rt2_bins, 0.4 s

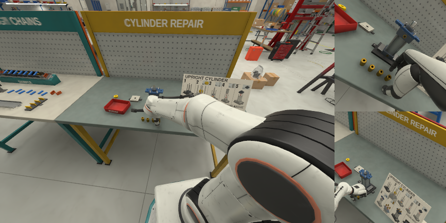R 542 119 25, 6 -2 -100, 96 -27 6, 38, tips 21 25 176, 21 108 178, 9 60 102, -14 58 91, -30 55 81. Base. Camera 22 144 589, 72 -11 -69, -16 -99 0

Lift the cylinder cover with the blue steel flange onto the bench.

0 126 118 149 128 128 128 182 128 128 128 128 128 128 128 128 128 129 126 131 128 128 129 128 128 128
